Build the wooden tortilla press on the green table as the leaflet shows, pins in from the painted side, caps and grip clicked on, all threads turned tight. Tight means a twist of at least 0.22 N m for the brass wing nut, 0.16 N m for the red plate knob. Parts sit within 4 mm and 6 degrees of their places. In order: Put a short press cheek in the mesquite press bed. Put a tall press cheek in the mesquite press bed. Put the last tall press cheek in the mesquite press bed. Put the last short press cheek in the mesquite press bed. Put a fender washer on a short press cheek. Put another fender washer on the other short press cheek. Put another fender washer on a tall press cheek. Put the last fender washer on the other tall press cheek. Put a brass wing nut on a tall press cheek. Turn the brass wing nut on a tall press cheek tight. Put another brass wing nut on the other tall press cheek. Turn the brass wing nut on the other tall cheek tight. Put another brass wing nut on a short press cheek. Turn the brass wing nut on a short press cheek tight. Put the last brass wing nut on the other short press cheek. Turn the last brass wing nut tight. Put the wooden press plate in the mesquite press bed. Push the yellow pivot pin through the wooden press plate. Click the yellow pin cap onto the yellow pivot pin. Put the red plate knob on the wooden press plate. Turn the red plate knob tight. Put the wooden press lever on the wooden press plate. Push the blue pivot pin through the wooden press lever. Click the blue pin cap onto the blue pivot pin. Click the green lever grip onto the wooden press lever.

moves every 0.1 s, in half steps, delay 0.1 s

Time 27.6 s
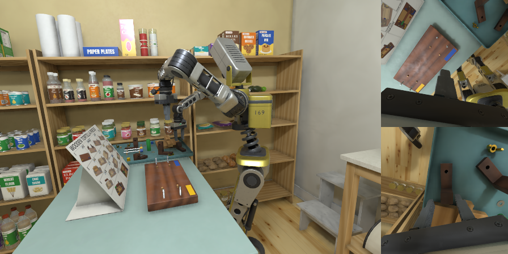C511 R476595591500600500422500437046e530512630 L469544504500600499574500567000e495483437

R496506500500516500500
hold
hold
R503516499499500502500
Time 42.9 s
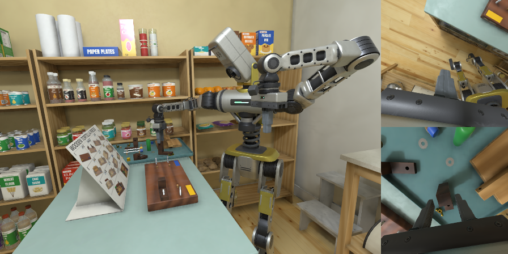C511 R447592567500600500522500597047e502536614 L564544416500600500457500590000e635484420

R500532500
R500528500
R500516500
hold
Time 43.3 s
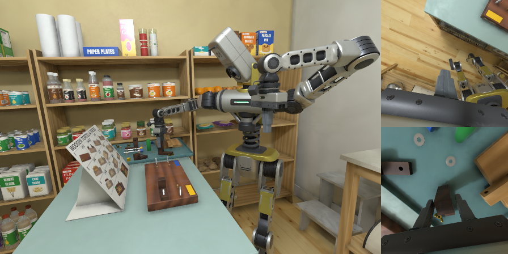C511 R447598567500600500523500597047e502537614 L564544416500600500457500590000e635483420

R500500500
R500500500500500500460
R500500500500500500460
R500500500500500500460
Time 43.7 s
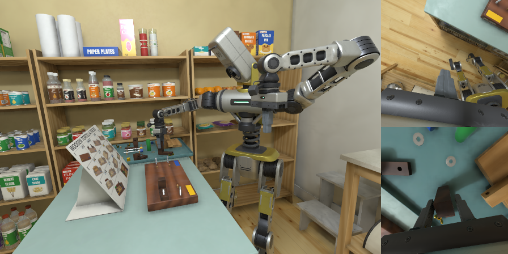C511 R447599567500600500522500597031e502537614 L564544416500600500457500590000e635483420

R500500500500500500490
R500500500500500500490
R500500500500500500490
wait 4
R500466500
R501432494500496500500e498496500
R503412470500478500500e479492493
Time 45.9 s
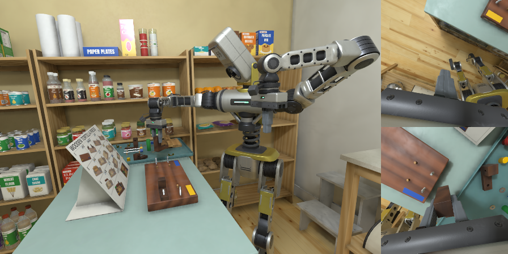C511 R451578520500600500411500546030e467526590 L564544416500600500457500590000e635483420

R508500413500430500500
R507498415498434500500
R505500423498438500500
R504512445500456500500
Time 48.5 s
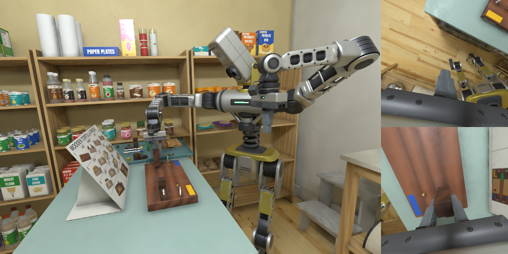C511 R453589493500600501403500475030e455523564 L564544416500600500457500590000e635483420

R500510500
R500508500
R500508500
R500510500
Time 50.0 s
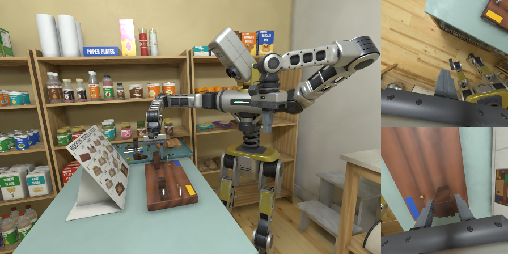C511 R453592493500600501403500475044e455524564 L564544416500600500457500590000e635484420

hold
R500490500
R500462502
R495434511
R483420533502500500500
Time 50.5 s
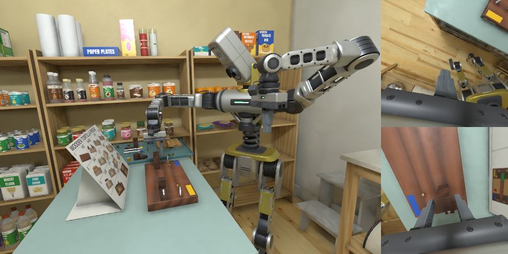C511 R453587493500600500403500475044e455523564 L564544416500600500457500590000e635484420

R469430556504502501503
R458456578506502501500
R450482593508502500500
R446496598508504500500
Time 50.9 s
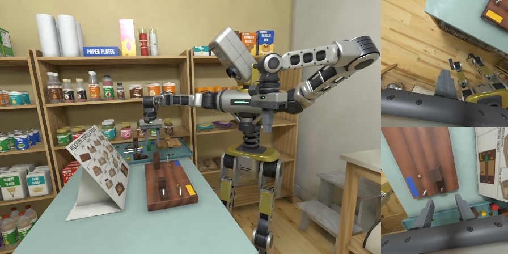C511 R446575507499600503403500476047e459522574 L564544416500600500457500590000e635484420

R446500598508504502500
R446500598508504502500
R448500598508504502500
R446500598508504502500
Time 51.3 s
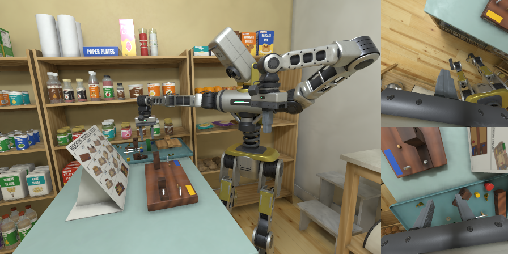C511 R435574528499600508402501479047e466525587 L564544416500600500457500590000e636484420

R447500596508504502500e529514532
R447500596508504502500e524514527
R446500598508504502500e523514524
R448500598508502502500
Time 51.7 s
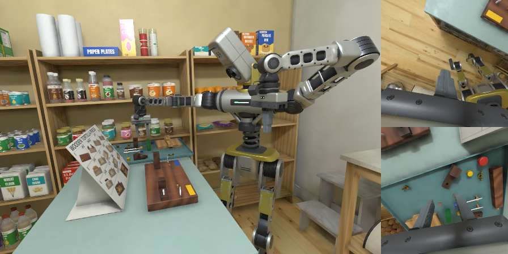C511 R423574549498599513402501482047e472528594 L564544416500600500457500590000e636484420

R448500598508502502500
R446500598508504502500
R447500596508504502500
R447500596508504502500
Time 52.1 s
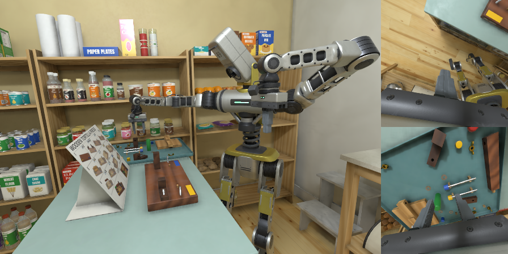C511 R412574570498598518401501484047e474529597 L564544416500600500457500590000e636484420

R447498596507504504500
R445500595507504504500
R448506590508502502500
R456524576506502501500
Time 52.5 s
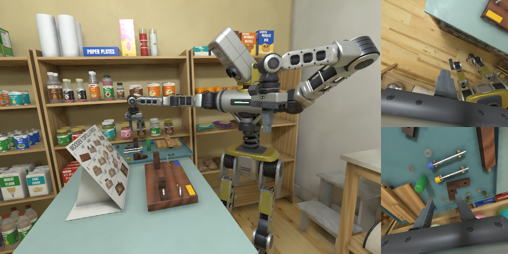C511 R402574591498597523401501487047e473527596 L564544416500600500457500590000e636484420

R468538554503502503500
R482546529503500503500
R492540508
R496522499
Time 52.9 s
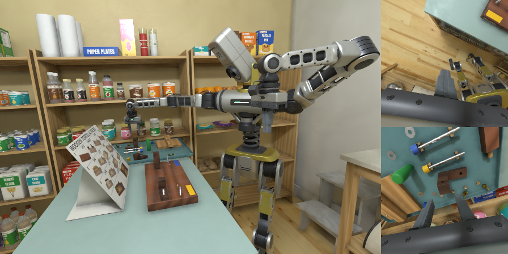C511 R396583601497597526401501488047e470526592 L564544416500600500457500590000e636484420

hold
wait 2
R500500500
R500508500
R500526500
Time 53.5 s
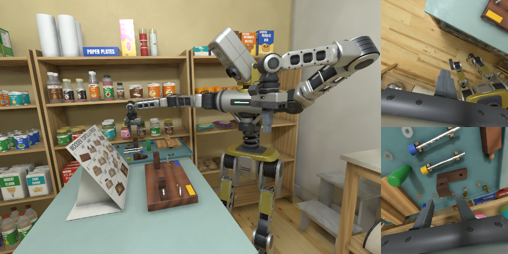C511 R396584601497597526401500488047e469526592 L564544416500600500457500590000e636484420

R498540501
R498546501
R500546500
R500542500
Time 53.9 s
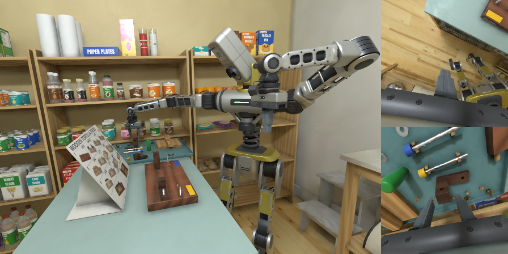C511 R396591601497597526401500488047e468527591 L564544416500600500457500590000e635484420

R500532500
R500518500
hold
hold
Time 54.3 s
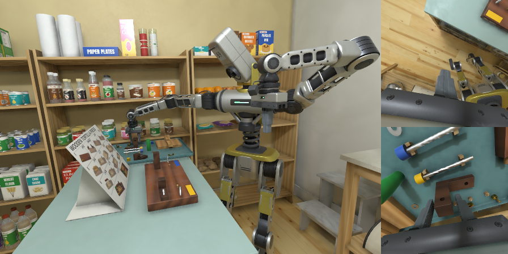C511 R396598601497597526401500488047e467527589 L564544416500600500457500590000e635484420

R500498500500500500460
R500500500500500500460
R500500500500500500460
R500500500500500500490
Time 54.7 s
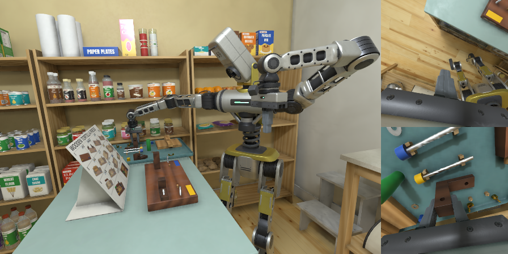C511 R396598601497597526401500488030e467527589 L564544416500600500457500590000e635484420

R500500500500500500490
R500500500500500500490
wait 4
R500468498
R503434495500502500500
R516414479498508501500
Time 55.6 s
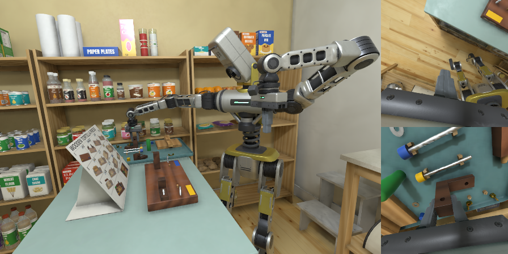C511 R396594601497597526401500488030e468527590 L564544416500600500457500590000e636484420

R529416460498516501500
R544436439498524501500
R557462420496532499500
R566484411496536499500e517506515
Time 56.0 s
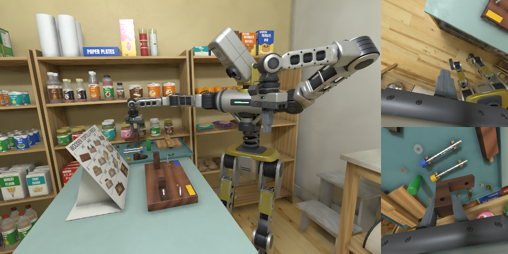C511 R403579591499597524400498501030e473526596 L564544416500600500457500590000e635484420

R569496408494536499500e512508511
R567500408494536500500e505506505
R567500408496538499500e502504500
R569502406496538499500
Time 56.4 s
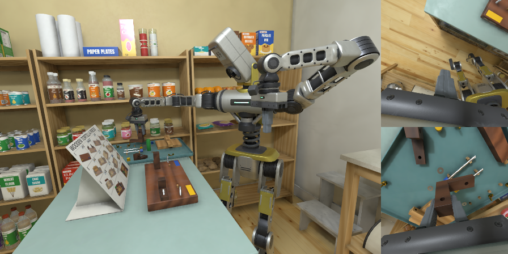C511 R416577572504598521404498527030e475527598 L564544416500600500457500590000e635484420

R569502406497538497500
R569500408497538497500
R567500408499536498500
R569502406499536498500
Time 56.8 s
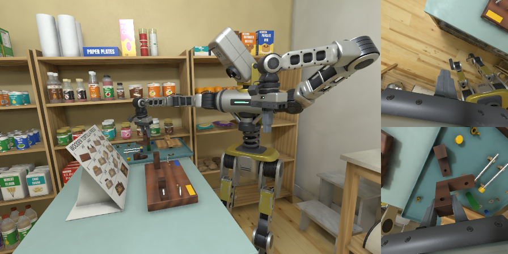C511 R430577552510598517415499553030e474527597 L564544416500600500457500590000e635483420

R569502406499538498500
R567500406499538498500
R567500408499536496500
R569500408501536496500
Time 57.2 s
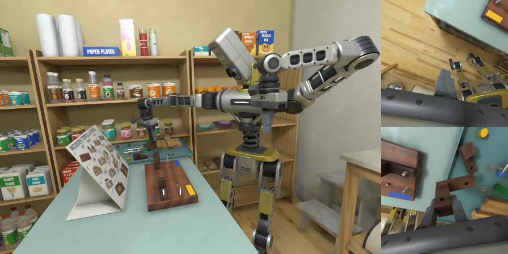C511 R444578532515598513432500573030e469526591 L564544416500600500457500590000e635483420

R567500408501536496500
R566500409501536496500
R566500409501538496500
R566498409503538497500e470488432 Le502500500
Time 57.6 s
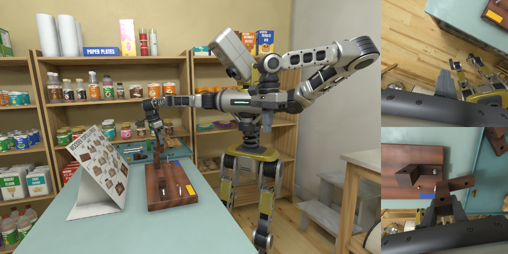C511 R458578513520597510454501589030e461525580 L564544416500600500457500590000e635483420

R561500414503534495500e472486431
R542512440501524496500
R524524469500514498500
R509520488
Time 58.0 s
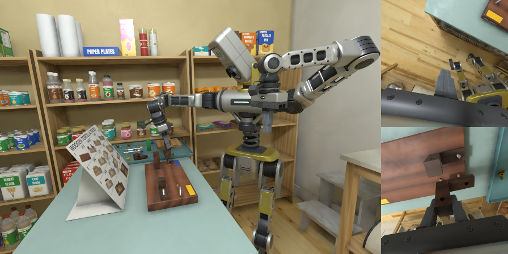C511 R469580498525597507473500596030e456523567 L564544416500600500457500590000e635483420

hold
hold
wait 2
R498502500
R498506500500500498500
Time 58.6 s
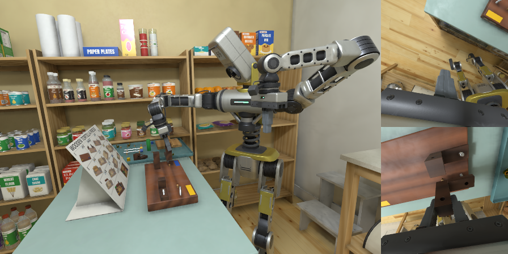C511 R470581497525597506475500597030e455524565 L564544416500600500457500590000e635483420

R500510500
R500510500
R500510500
R500512502
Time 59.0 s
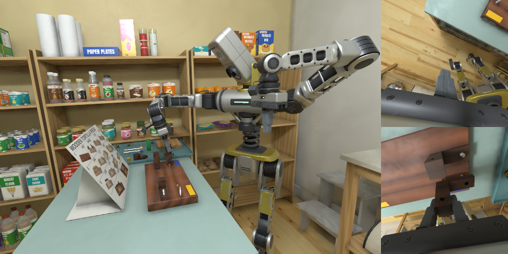C511 R470583497526596507475500597030e455524565 L564544416500600500457500590000e635483420

R500512502
R500510500
R500510498
R500512500
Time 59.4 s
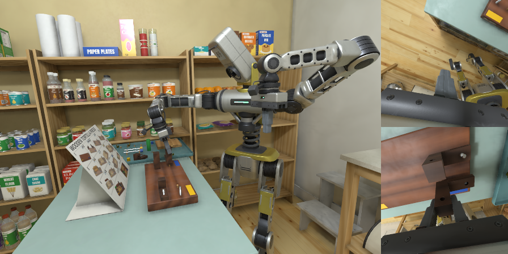C511 R470586497526596507475500597030e455525565 L564544416500600500457500590000e635483420

R500512500
R500512500
R500510500
R500510500
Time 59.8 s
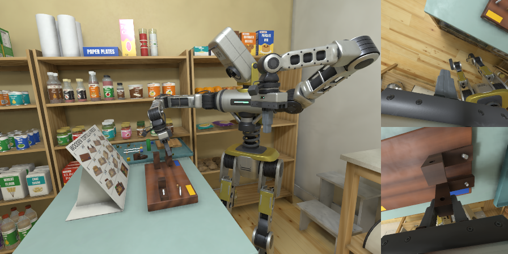C511 R470588497526596507475500597030e455525565 L564544416500600500457500590000e635483420

R500512500
R500512500
R500510500
R500508500
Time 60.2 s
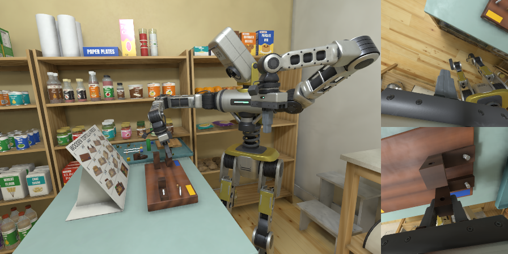C511 R470591497525596507475500597030e455526564 L564544416500600500457500590000e635483420

hold
hold
hold
R500500500
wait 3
R500500500500500500515
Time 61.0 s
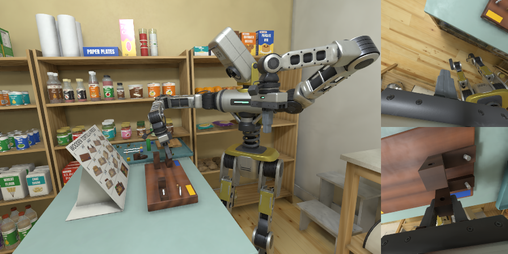C511 R470591497525596507475500597030e455526564 L564544416500600500457500590000e635483420

hold
hold
hold
R500488500
R498460500496502499500
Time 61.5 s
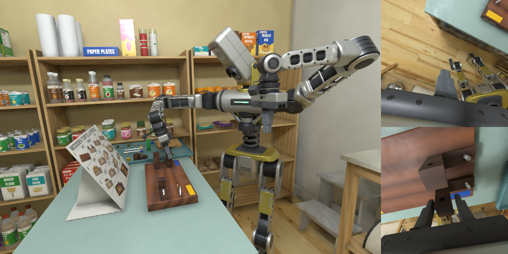C511 R470591497525596507475500597045e455526564 L564544416500600500457500590000e635483420

R495440503488504491500
R490440508471510476500
R483452510457514464500
R481470510451516459500
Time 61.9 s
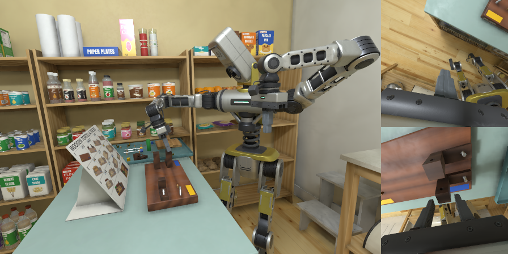C511 R469581497533594496479512597045e457525572 L564544416500600500457500590000e635483420

R479484509449520458500
R475490510448524460500
R468490513449530464500
R466488514452538471500
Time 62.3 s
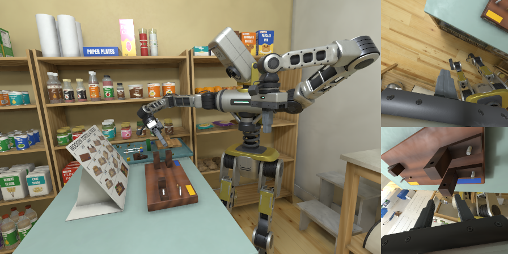C511 R464576499555572457502550586045e466525587 L564544416500600500457500590000e636483420

R464488513457546475500
R461488515460550478500e544506548 Le498500500
R459490516462552478500
R456490518469556478500
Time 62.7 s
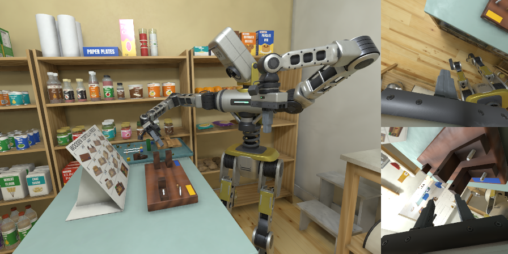C511 R456574503546542421537571560045e474525598 L564544416500600500457500590000e635483420

R453492521477560476500
R450494525485562478500
R450498527493564480500e560514540
R450500527501566482500e564512539
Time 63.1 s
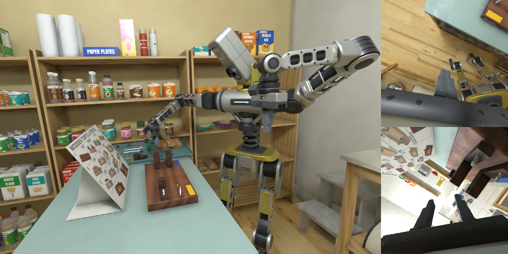C511 R446572507512521403567570523045e485527606 L564544416500600500457500590000e635483420

R451500529503566480500e560512532
R450502533505564479500e551506525
R449506537510562476500e537502516
R451508539518558471500
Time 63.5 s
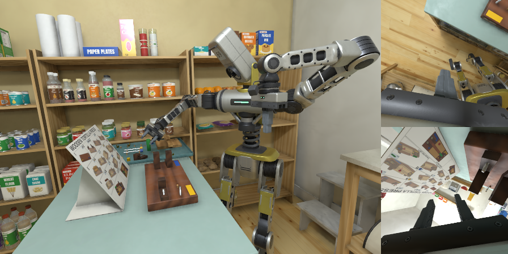C511 R436573514468523408580559488045e497529613 L564544416500600500457500590000e635483420

R453506540522554469500
R457510539529548466500e466412481
R462512536532540465500e458406471
R469512533530530462500e456410460
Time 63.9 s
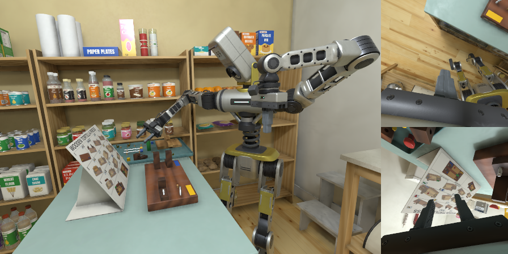C511 R426574522444547432581545463045e496518612 L564544416500600500457500590000e635483420

R471510532528526462500e456418452
R474508530526520463500e462434453
R480508524521512464500e469470467
R484506521517508465500e474502481
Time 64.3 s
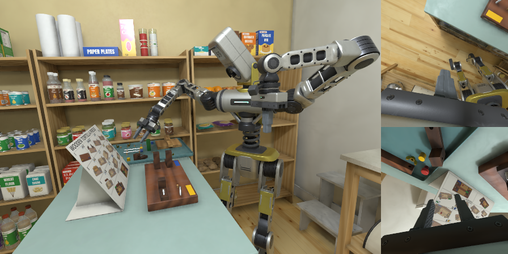C511 R420576529449574456584531455045e487501603 L564544416500600500457500590000e635483420

R486508521517506465500
R485520525519504459500
R483534525520504455500
R487552519515502465500
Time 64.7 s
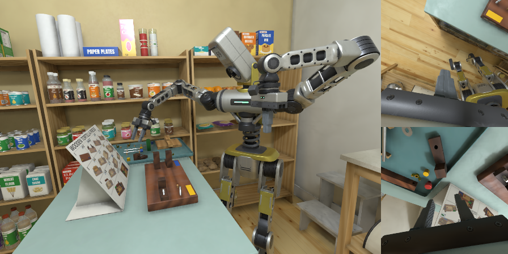C511 R416579534470590469588513454045e481504599 L564544416500600500457500590000e635483420

R493564513512502478500
R498562508507502489500
R499550504
R500530502
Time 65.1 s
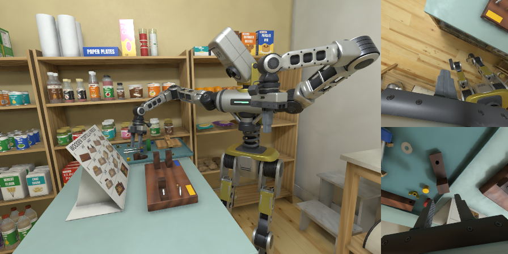C511 R415591537488597477589500454045e472512594 L564544416500600500457500590000e636483420

hold
R500500500500500500500
hold
R500502500
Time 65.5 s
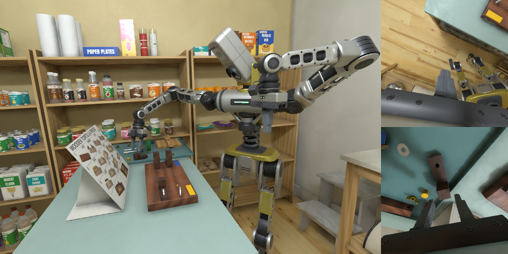C511 R415595537488597477589500453045e472513593 L564544416500600500457500590000e635483420

R500514500
R500528500
R500534500
R500534500
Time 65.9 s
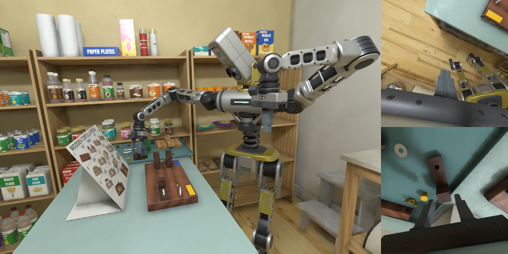C511 R415599537488597477589500453045e471514593 L564544416500600500457500590000e635483420

R500532500
R500528500
R500516500
hold
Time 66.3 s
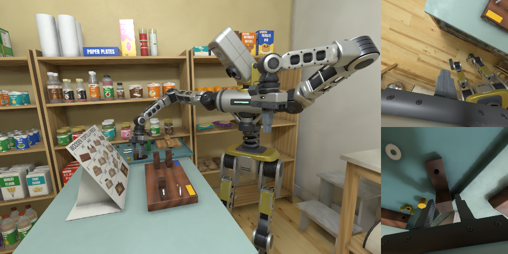C511 R415605537488597477589500454045e469517591 L564544416500600500457500590000e635483420

hold
R500500500500500500460
R500500500500500500460
R500500500500500500464
hold
